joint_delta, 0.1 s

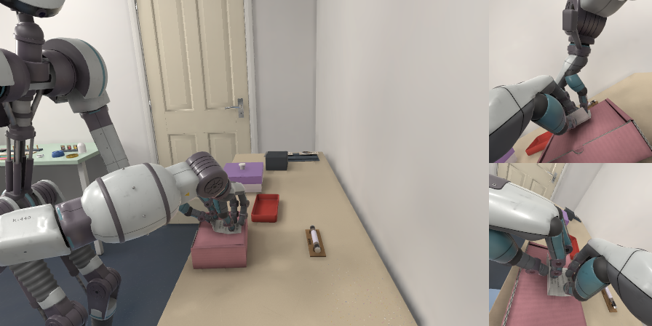R joints 63 35 -55 96 80 -57 -37, 677 -7 868, 4 17 -99, 21 96 17, 12, tips 21 42 153, 30 75 154, 6 75 154. L joints 25 12 -48 117 -57 -75 63, 609 -11 887, 64 17 -75, -73 -19 -66, 0, tips 22 -47 153, 34 -67 155, 9 -67 154. Torso joints 507. Base. Camera 932 -795 1295, -25 92 -29, 97 24 -6

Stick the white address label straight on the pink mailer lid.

R497499499497499503496504t500497501i500499500m500500500 L537500507516613432448503t500503500i500497500m500497500
